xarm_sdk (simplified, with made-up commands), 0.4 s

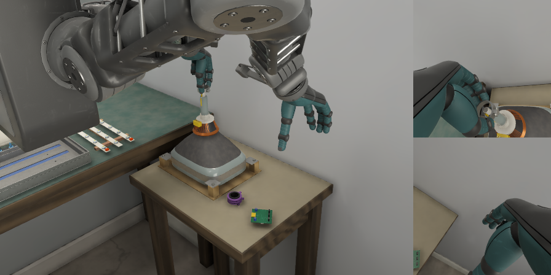R 398 -363 294, 0 0 -100, 100 0 0, 96, tips 15 -12 123, 21 106 124, 4 106 125, -13 107 122. L 465 17 291, 0 1 -100, -84 -54 0, 27, tips 16 -25 124, 24 -67 125, 6 -68 125, -10 -43 56. Base. Camera -241 -804 714, 57 67 -48, 74 -67 -6
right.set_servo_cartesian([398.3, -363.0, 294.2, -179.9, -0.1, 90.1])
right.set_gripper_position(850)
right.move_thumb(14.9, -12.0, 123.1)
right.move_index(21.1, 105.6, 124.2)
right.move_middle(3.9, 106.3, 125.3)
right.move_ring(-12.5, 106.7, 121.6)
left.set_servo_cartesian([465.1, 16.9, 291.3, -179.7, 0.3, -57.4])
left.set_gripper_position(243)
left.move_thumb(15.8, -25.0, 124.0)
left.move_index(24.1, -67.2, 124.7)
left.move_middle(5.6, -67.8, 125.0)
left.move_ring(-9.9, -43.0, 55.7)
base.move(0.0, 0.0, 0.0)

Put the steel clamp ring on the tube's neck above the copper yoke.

right.set_servo_cartesian([398.2, -362.9, 294.8, -179.9, -0.1, 90.1])
left.set_servo_cartesian([473.0, 28.4, 287.2, -180.3, 0.4, -56.2])
left.set_gripper_position(115)
left.move_thumb(16.9, -45.8, 118.0)
left.move_index(22.8, -58.1, 122.2)
left.move_middle(5.4, -55.1, 120.2)
left.move_ring(-9.9, -43.1, 55.8)
base.move(0.1, 0.0, 0.0)
